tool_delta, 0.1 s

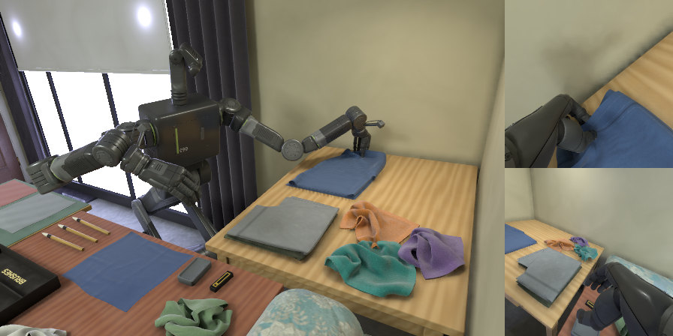R -204 422 825, 28 90 32, 91 -14 -40, 45, tips 15 17 124, 21 77 125, 4 77 125, -13 77 122, -28 79 109. L 476 616 1504, -3 100 -6, -56 -7 -83, 2, tips 15 -36 124, 21 -53 126, 5 -54 126, -13 -48 122, -28 -49 109. Base. Camera 1413, -3 40 92, 100 7 0

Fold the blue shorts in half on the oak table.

R500501500500500500501t500501500i500499500m500499500r500500500l500500500 L500502500501500501498t506457475i498527486m500513493r500500499l500499500 B500500500
